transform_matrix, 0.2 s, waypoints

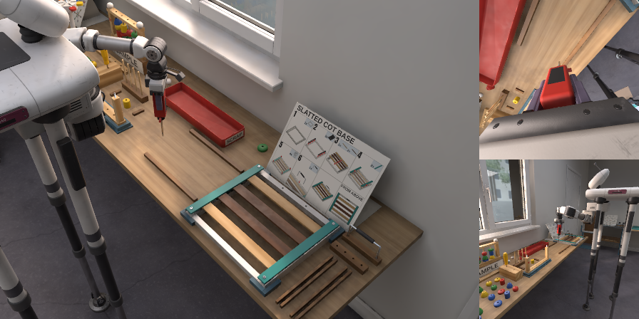R 560 82 286, 0 5 -100, -68 -73 -4, 42. Base. Camera -167 -1157 1310, 49 54 -68, 75 -67 0
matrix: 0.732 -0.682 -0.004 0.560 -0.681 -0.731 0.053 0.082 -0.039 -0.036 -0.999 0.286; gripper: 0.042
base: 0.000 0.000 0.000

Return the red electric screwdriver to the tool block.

matrix: 0.732 -0.682 -0.004 0.560 -0.681 -0.731 0.053 0.083 -0.039 -0.036 -0.999 0.287; gripper: 0.032
base: 0.002 0.038 0.000
